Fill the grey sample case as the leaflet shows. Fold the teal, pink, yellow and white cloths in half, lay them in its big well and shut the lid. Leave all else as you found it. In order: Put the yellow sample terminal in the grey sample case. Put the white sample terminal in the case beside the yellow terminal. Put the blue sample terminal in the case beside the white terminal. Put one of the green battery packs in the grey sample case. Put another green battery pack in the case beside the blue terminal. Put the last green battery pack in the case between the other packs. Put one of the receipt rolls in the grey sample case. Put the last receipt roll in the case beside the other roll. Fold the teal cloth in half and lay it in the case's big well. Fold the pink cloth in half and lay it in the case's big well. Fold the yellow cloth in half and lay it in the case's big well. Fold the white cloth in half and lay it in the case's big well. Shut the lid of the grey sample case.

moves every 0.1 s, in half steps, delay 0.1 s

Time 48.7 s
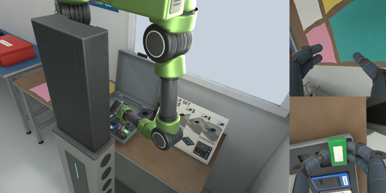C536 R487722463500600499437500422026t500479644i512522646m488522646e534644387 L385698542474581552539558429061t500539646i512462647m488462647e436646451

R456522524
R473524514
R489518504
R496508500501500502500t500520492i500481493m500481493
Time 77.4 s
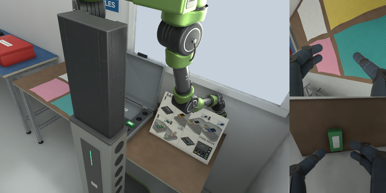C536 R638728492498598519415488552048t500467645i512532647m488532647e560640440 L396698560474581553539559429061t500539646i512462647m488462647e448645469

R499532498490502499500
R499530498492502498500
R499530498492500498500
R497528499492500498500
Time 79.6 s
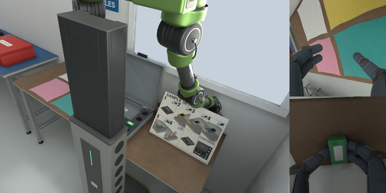C536 R638738492500600510416494553026t500479644i512522646m488522646e568634449 L396698560474581553539559429061t500539646i512462647m488462647e448645469

hold
R501488497503500501500
R501476497505500501500
R500466496508500502500
R498464497510500501500
R498466497510498501500
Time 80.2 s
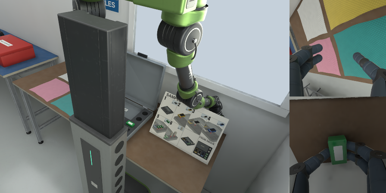C536 R638735492499599512416493553026t500479644i512522646m488522646e566636446 L397698560474581553539559429061t500539646i512462647m488462647e448646469

R499464498510498501500
R499458498510498501500
R499452498513500499500
R499448498515500498500
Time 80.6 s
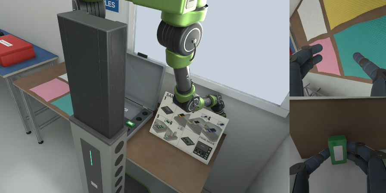C536 R638729492498598518415489552026t500479644i512522646m488522646e561639441 L396698560474581553539559429061t500539646i512462647m488462647e448645469

R498446497516498495500
R498444497515496493500
R501442497515492491500
R503438498513484487500
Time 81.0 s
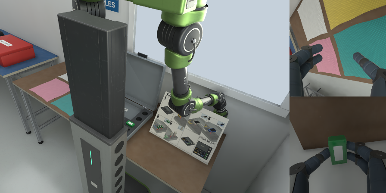C536 R638720492500596526415487550026t500479644i512522646m488522646e556642436 L396698560474581553539559429061t500539646i512462647m488462647e448645469

R508436498513474483500
R511436498512466481500
R512438497509460480500
R512436497507460481500
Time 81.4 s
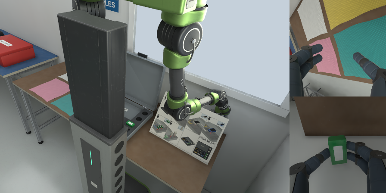C536 R639709492505594534408491537026t500479644i512522646m488522646e550644430 L396698560474581553539559429061t500539646i512462647m488462647e448645469

R509434495505460481500
R502434492503466482500
R497436488500472484500
R491436485496482489500
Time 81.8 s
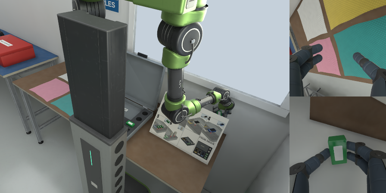C536 R641698492506592538401501515026t500479644i512522646m488522646e546645427 L396698560474581553539559429061t500539646i512462647m488462647e448645469

R483436480493492492500
R478434478494504494500
R472436477493512497500
R468436475496518500500
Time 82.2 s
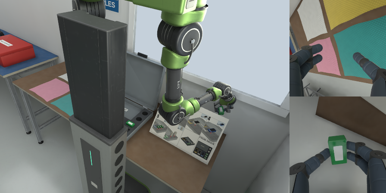C536 R639687489510593536401507508026t500479644i512522646m488522646e543646425 L396698560474581553539559429061t500539646i512462647m488462647e448645469

R466434474494522501500
R465436472495526503500
R463436473495528503500
R463440481497520502500
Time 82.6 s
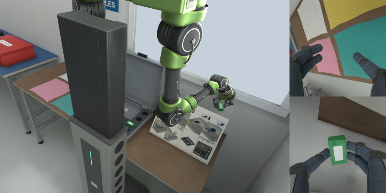C536 R633676484514594531402508520026t500479644i512522646m488522646e539646423 L396698560474581553539559429061t500539646i512462647m488462647e448645469

R458442488
R435446497497502499500
R408452502496500500500
R384466505496498500500
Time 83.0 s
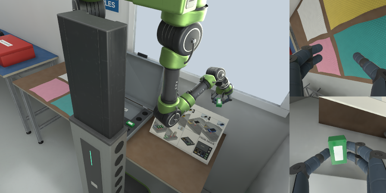C536 R626666482516595529404508528026t500479644i512522646m488522646e537646421 L396698560474581553539559429061t500539646i512462647m488462647e448645469

R373478507495496503500
R369490507495492503500
R368498510495488503500
R368508510495482503500t500520492i500480492m500481493
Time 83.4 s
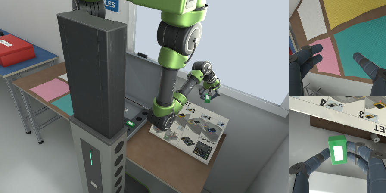C536 R605661483515595526404508526026t500479644i512522646m488522646e529646414 L396698560474581553539559429061t500539646i512462647m488462647e448645469

R370520509492476502500
R372532509492472502500
R376542507490470503500
R379552508492470502500
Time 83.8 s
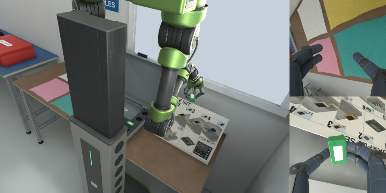C536 R583664485512597523401509514026t500479644i512522646m488522646e526645402 L396698560474581553539559429061t500539646i512462647m488462647e448646469

R380558507492468502500
R382562506492468502500
R383564503492468502500
R382564499490468503500
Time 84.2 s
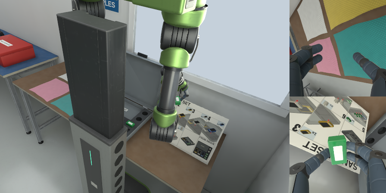C536 R562673487508598520400509496026t500479644i512522646m488522646e530643392 L396698560474581553539559429061t500539646i512462647m488462647e448645469

R381564497490466503500
R381562492491462505500
R382562490490458506500
R381562485491458508500
